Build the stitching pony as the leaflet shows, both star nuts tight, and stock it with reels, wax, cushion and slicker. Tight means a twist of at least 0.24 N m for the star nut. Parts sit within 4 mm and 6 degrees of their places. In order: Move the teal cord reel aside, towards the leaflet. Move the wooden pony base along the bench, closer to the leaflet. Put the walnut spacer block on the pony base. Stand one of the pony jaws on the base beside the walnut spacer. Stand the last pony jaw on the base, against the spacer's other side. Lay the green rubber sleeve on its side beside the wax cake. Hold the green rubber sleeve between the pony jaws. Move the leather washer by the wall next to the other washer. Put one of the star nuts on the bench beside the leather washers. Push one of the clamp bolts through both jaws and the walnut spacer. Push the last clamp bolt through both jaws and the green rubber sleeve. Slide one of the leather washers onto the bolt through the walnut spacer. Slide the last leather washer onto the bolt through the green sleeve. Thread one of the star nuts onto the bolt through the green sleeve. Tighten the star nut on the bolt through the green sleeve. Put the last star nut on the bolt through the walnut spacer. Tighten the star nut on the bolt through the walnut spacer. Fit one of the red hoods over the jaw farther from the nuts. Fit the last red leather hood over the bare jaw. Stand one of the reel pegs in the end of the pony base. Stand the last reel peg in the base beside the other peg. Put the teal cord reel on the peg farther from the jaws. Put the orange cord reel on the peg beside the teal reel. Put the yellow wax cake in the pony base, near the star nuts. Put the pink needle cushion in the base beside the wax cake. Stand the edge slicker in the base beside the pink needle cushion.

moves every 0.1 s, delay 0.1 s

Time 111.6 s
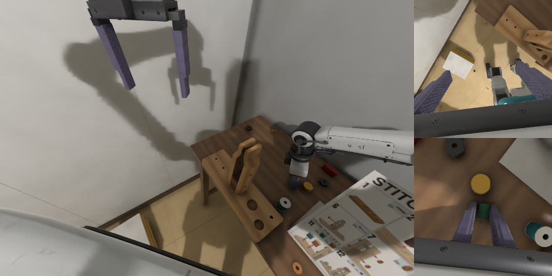C546 R591641316519598489451500413027e611538270 L474543328500600500597500474128e410486290 E515547

R500501500508500515500
R500501500505500508500
R500501500502500503500
hold
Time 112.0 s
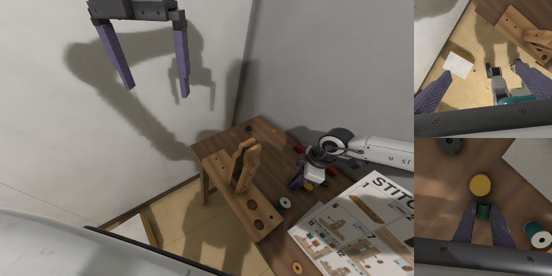C546 R591641316500600501452501412027e622539258 L474543328500600500597500474128e410486290 E515547

R500500500
hold
R500500500500500500473
hold
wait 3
